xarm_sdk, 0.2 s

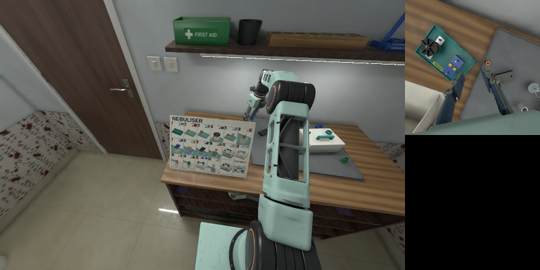R 715 -61 128, 10 6 -99, 57 -82 0, 48. Base. Camera 0 145 683, 69 9 -72, 13 -99 0
arm.set_servo_cartesian([715.1, -60.7, 128.3, 179.9, -6.7, 34.5])
arm.set_gripper_position(297)
base.move(0.0, 0.0, 0.0)

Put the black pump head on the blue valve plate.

arm.set_servo_cartesian([716.0, -74.7, 127.3, 179.7, -7.2, 25.5])
arm.set_gripper_position(322)
base.move(0.0, -0.1, 0.0)
